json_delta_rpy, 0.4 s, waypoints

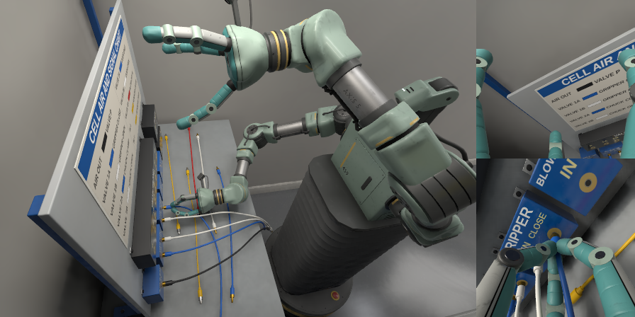R 711 -102 923, 99 1 -11, -11 -1 -99, 3, tips 0 -6 146, 8 4 147, -11 6 147. L 654 41 1536, 98 0 -17, 0 -100 0, 142, tips 0 82 147, 71 -41 147, -71 -41 147. Base. Camera 639 403 1732, -19 -65 -74, -98 20 8

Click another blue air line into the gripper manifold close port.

{"right": {"position": {"x": 11.8, "y": -1.2, "z": 2.9}, "grip": 0.00, "thumb": {"thumb_x": 0.0, "thumb_y": 5.9, "thumb_z": -2.7}, "index": {"index_x": -10.4, "index_y": -5.7, "index_z": -5.5}, "middle": {"middle_x": 10.3, "middle_y": -5.2, "middle_z": -5.5}}, "left": {"position": {"x": 0.2, "y": -0.1, "z": -0.1}, "rotation": {"roll": 0.0, "pitch": 0.4, "yaw": 0.0}}, "base": {"forward": 0.2, "left": 0.4, "turn_left": 0.0}}
